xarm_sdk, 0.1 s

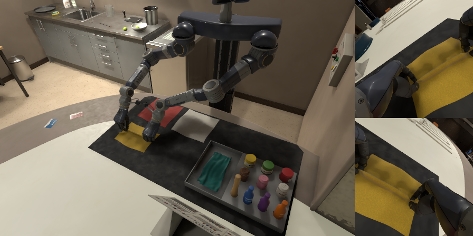R 418 -480 14, 1 13 -99, 99 -15 -1, 0, tips 16 39 123, 16 54 124, 7 44 68, -10 41 60, -21 40 55. L 447 -303 13, -3 -12 -99, -98 19 1, 0, tips 17 -40 123, 18 -54 124, 6 -44 67, -10 -42 60, -21 -41 54. Base. Camera 1194 233 989, -67 -31 -67, -38 92 -4
right.set_servo_cartesian([417.5, -480.2, 13.6, -179.5, -7.2, 81.0])
right.set_gripper_position(0)
right.move_thumb(15.6, 39.4, 123.2)
right.move_index(16.4, 53.6, 124.1)
right.move_middle(6.7, 43.6, 67.9)
right.move_ring(-9.6, 40.5, 60.0)
right.move_little(-21.0, 39.9, 54.7)
left.set_servo_cartesian([447.5, -303.5, 13.4, 179.7, -7.2, -100.7])
left.set_gripper_position(0)
left.move_thumb(16.7, -40.1, 123.2)
left.move_index(17.7, -54.2, 124.2)
left.move_middle(6.4, -43.7, 66.7)
left.move_ring(-9.8, -41.9, 59.6)
left.move_little(-21.1, -40.8, 53.9)
base.move(0.0, 0.0, 0.0)

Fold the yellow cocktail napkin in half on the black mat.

right.set_servo_cartesian([416.6, -480.1, 9.5, -179.3, -7.2, 81.1])
right.move_thumb(16.7, 54.2, 117.2)
right.move_index(19.5, 39.6, 118.2)
right.move_middle(6.8, 43.7, 64.9)
right.move_ring(-9.6, 40.5, 57.7)
right.move_little(-21.0, 40.9, 52.7)
left.set_servo_cartesian([446.8, -302.7, 10.6, 179.6, -7.1, -100.6])
left.move_thumb(17.0, -54.9, 117.2)
left.move_index(19.4, -40.5, 118.2)
left.move_middle(6.3, -44.0, 64.6)
left.move_ring(-9.8, -42.9, 56.6)
left.move_little(-21.6, -41.5, 52.3)
base.move(0.1, 0.0, 0.0)
